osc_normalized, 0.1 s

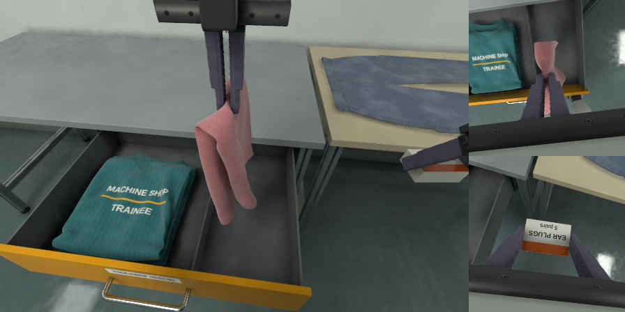R 431 -360 306, 50 0 -87, 1 -100 0, 78. L 442 9 426, 14 -1 -99, -10 -100 0, 9. Base. Head 0 46. Camera 151 0 611, 70 0 -72, 0 -100 0

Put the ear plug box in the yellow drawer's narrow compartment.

[0.003, 0.001, -0.001, 0.000, 0.000, 0.000, -0.16, 0.000, 0.000, 0.000, 0.000, 0.000, 0.000, 0.92, 0.010, -0.003, -0.038, 0.000, 0.000]
